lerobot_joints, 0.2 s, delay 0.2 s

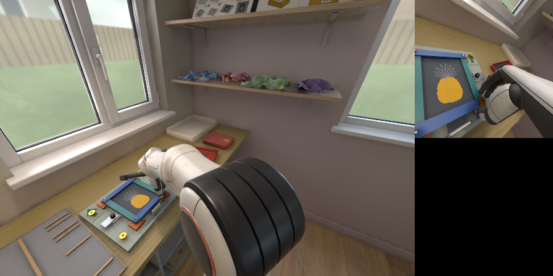R joints 10 -5 126 -34 31 32, 556 -111 866, -1 0 -100, 87 -49 -1, 37, tips 21 37 177, 33 95 178, 8 95 178, -14 57 94, -30 55 85. Torso joints 359. Base. Camera 7 94 1452, 64 -59 -49, -68 -73 0
{"j1.pos": 9.9, "j2.pos": -5.5, "j3.pos": 126.3, "j4.pos": -34.5, "j5.pos": 31.3, "j6.pos": 31.6, "grip.pos": 27, "thumb_x.pos": 21.5, "thumb_y.pos": 37.4, "thumb_z.pos": 176.7, "index_x.pos": 33.5, "index_y.pos": 95.4, "index_z.pos": 178.1, "middle_x.pos": 8.5, "middle_y.pos": 95.1, "middle_z.pos": 177.7, "ring_x.pos": -13.7, "ring_y.pos": 56.9, "ring_z.pos": 93.9, "little_x.pos": -30.1, "little_y.pos": 55.2, "little_z.pos": 84.6, "t1.pos": 359.2, "forward.pos": 0.0, "left.pos": 0.0, "turn_left.pos": 0.0}

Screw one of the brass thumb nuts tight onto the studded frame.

{"j1.pos": 15.8, "j2.pos": -5.6, "j3.pos": 126.4, "j4.pos": -3.0, "j5.pos": 26.0, "j6.pos": -11.8, "grip.pos": 27, "thumb_x.pos": 20.8, "thumb_y.pos": 37.1, "thumb_z.pos": 176.8, "index_x.pos": 33.5, "index_y.pos": 95.6, "index_z.pos": 178.1, "middle_x.pos": 8.4, "middle_y.pos": 95.1, "middle_z.pos": 177.7, "ring_x.pos": -13.8, "ring_y.pos": 56.9, "ring_z.pos": 93.9, "little_x.pos": -29.8, "little_y.pos": 55.3, "little_z.pos": 84.7, "t1.pos": 359.2, "forward.pos": -0.1, "left.pos": 0.1, "turn_left.pos": 0.0}
